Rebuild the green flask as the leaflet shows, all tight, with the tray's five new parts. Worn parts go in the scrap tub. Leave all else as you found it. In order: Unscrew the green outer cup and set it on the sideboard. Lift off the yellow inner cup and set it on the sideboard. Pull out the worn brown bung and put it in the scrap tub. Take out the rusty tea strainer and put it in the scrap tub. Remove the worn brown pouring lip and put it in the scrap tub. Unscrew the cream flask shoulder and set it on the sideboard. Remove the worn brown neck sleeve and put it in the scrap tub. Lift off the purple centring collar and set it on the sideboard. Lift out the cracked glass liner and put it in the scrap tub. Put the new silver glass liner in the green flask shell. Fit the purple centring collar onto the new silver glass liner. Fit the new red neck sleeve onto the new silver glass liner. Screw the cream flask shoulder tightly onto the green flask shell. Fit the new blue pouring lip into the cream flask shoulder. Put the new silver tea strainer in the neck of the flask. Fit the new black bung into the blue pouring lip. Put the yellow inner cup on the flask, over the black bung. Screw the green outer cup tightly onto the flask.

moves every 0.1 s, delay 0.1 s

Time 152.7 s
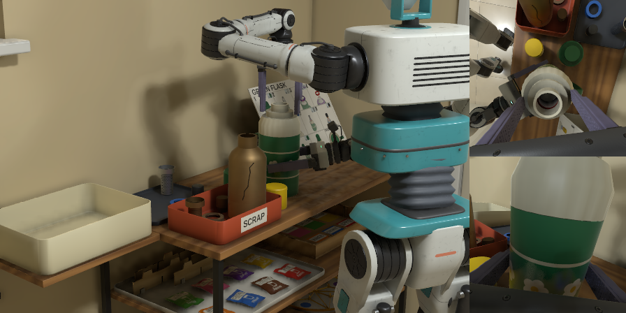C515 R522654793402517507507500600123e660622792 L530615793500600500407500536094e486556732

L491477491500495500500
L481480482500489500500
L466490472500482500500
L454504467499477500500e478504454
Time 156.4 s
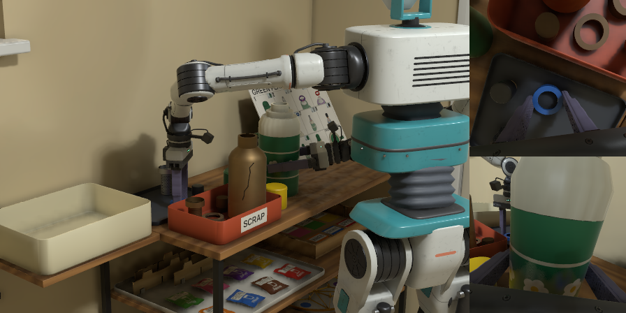C515 R522654793402517507507500600123e660622792 L458676757499600500483500401058e473575691

L500499500500500500490
L500493500500500500490
L501483500
L506464502500498500500
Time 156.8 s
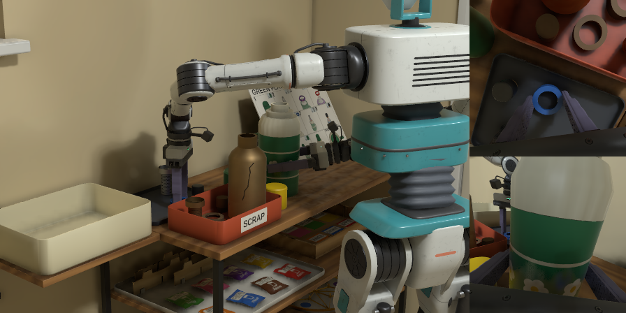C515 R522654793402517507507500600123e660622792 L458674757499600500483500401058e473575690

L513448505500497500500
L524442510500496500500
L534443514499496499500
L540447518499495499500e498487513
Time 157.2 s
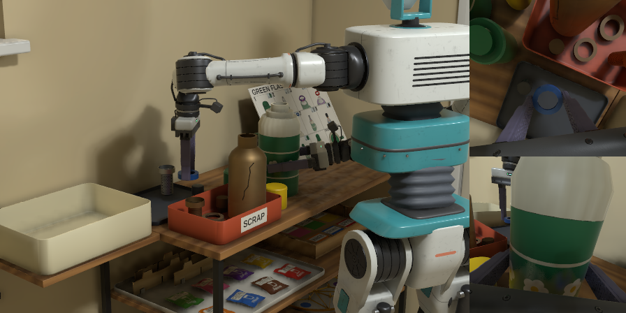C515 R522654793402517507507500600123e660622792 L468649761499600501488501401058e473569686

L544450521499495499500e501485521
L547452523499495500500
L547453523500494500500
L547455524500494499500
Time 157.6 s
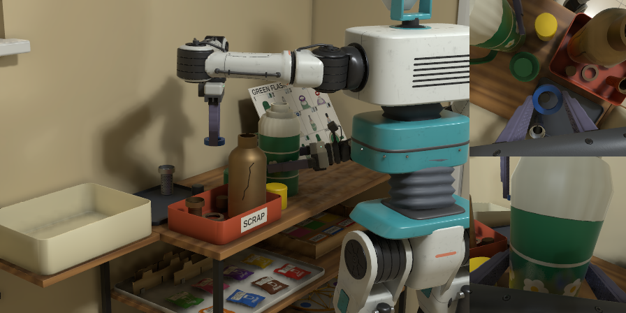C515 R522654793402517507507500600123e660622793 L485630769499600500495500400058e473564693

L547457525500495499500
L549459527500495499500e511479542
L551462528500495500500e516477546
L554470529500495500500e520480547
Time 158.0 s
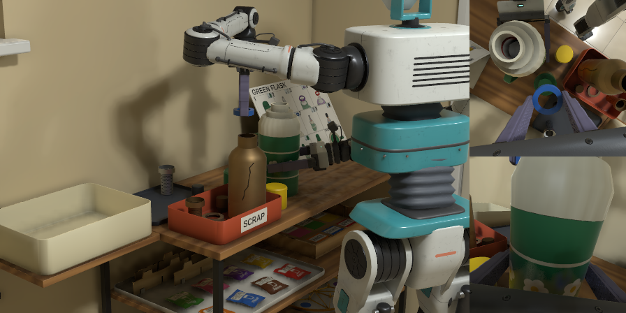C515 R522654793402517507507500600123e660622792 L506612781499600500504500400058e476557710

L555480529500496500500e523484545
L546494524500497499500e521490536
L534506516501498499500
L518509508
